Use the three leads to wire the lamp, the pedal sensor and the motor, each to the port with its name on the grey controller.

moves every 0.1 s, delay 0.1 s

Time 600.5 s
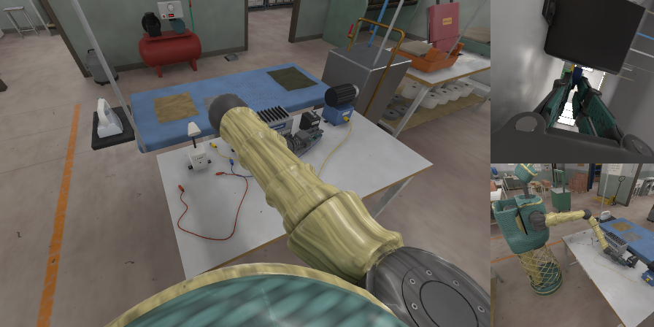C546 R596669468583502556502400500013e490582375 E474547

R498501505499499500500
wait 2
R497501507
R496501510
R495501510
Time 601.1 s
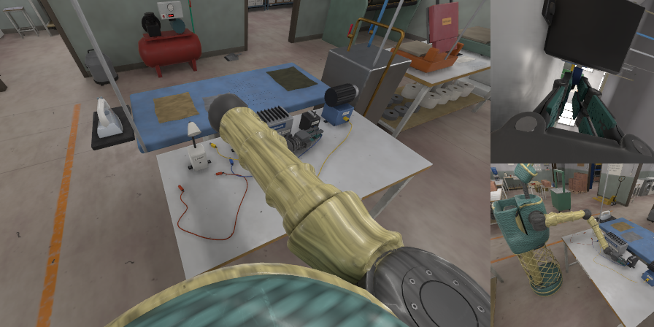C546 R596669468583502556502400501013e490582376 E474547

hold
hold
hold
R497501509500497500500
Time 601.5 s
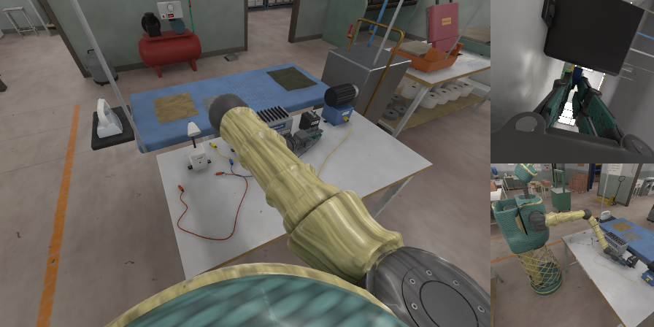C546 R595669469583502556502400501013e490582376 E474547

R498501509500496500500
R498501509499496500500
R497500508499496500500
R496501508499499500500
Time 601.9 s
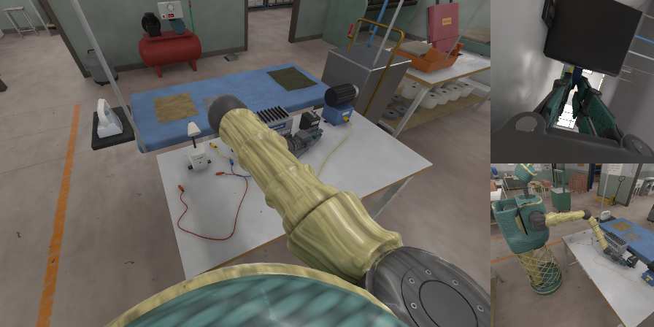C546 R596669469581502558501400501013e489583375 E474547

R495501507499502501500
R495501507499503501500
R495501507500503500500
R496501507500500500500
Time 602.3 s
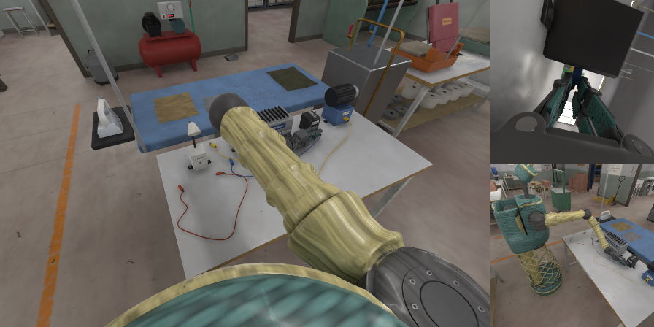C546 R595669469584502554502400501013e490581376 E474547

R497501507499496500500
hold
R497501507
hold
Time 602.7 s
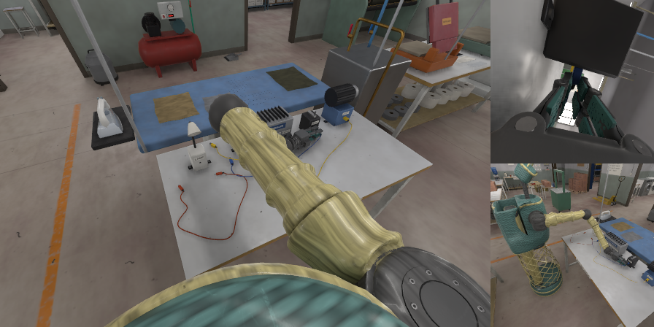C546 R595669469583502556502400501013e490582376 E474547

hold
R498501505
R499501502
R500501500
R500501498500499500500
hold
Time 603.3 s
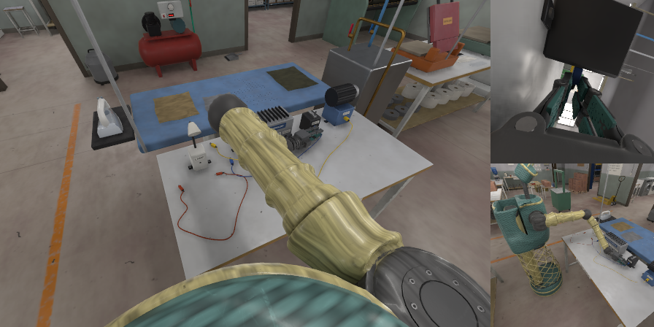C546 R596669468583502556502400501013e489582375 E474547

hold
R499500499499500500517
hold
R499500500
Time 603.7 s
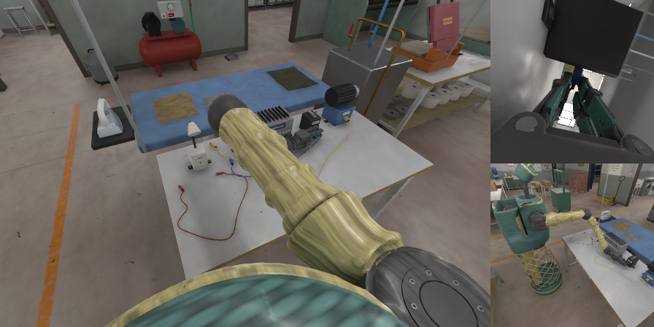C546 R596669468583502556502400501031e489582375 E474547

R497500500
R493499494
R488498488
R486495483499500503500
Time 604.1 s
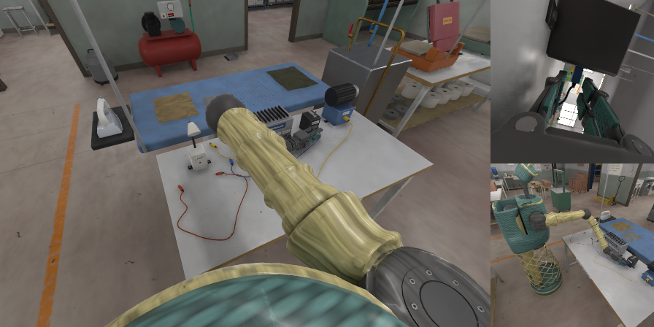C546 R593669466582502557502400501030e488582374 E474547

R489491480497500507500
R497484477494500513500
R503480476493500517500e495444495
R505481479493501515500e504446498
